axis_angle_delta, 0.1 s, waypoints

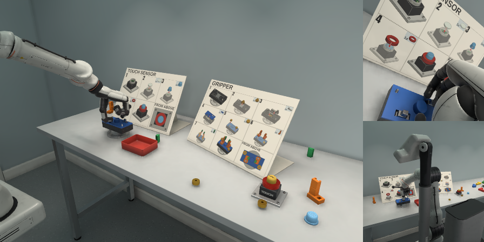R 640 -37 73, 5 -2 -100, 93 -36 5, 21, tips 24 37 155, 24 96 156, 9 61 105, -14 57 91, -31 57 82. Base. Camera -186 -874 521, 80 47 -37, 50 -87 -1

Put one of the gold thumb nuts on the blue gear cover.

position: 0.0 0.1 1.0; rotation: 0.21 -0.98 0.04 0.1; gripper: 2.1; thumb: 0.0 0.0 0.0; index: 0.0 0.0 0.0; middle: 0.0 0.0 0.0; ring: 0.0 0.0 0.2; little: 0.0 0.0 0.0
base: 0.0 0.0 0.0
